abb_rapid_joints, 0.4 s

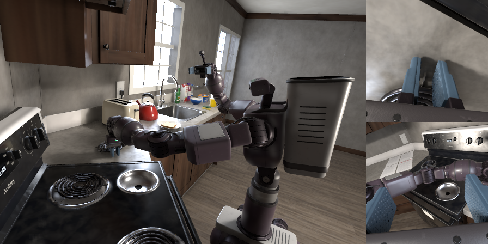R joints 74 49 -13 113 -65 55 -4, 524 -58 1406, 1 100 -7, 99 -2 -14, 94. L joints 74 44 -49 52 70 -90 -11, 786 319 934, 1 0 -100, 50 87 0, 19. Torso joints 217. Camera 15 1095 1475, 42 -86 -30, -88 -47 11
T_ROB_R: MoveAbsJ [74.5,48.8,-12.7,112.8,-64.6,54.6,-3.8], vmax, fine, tool0;
T_ROB_R: g_MoveTo 94.0;
T_ROB_L: MoveAbsJ [73.8,43.6,-49.2,51.6,70.0,-89.7,-11.0], vmax, fine, tool0;
T_ROB_L: g_MoveTo 19.1;
Set_torso [216.9];

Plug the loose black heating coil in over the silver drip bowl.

T_ROB_R: MoveAbsJ [74.4,48.8,-12.7,112.8,-64.5,54.6,-3.9], vmax, fine, tool0;
T_ROB_L: MoveAbsJ [74.6,41.2,-49.6,47.2,69.3,-88.2,-12.7], vmax, fine, tool0;
